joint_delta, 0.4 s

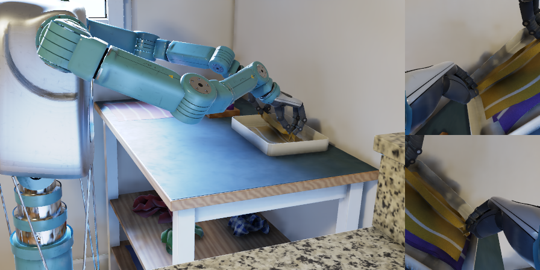R joints 74 11 -62 61 22 -60 49, 723 -83 61, 20 0 -98, 98 2 20, 0, tips 16 44 122, 23 55 125, 4 53 123. L joints 82 19 -80 67 32 -58 61, 716 115 67, 20 0 -98, -98 -2 -20, 0, tips 16 -45 121, 20 -58 125, 4 -55 123. Torso joints 246. Base. Camera 28 -1383 508, 29 91 -31, 95 -30 2

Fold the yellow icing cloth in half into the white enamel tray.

R503490506475538480472500t502518491i498486494m500495498 L496496503490530489479500t502483492i500515494m499503499
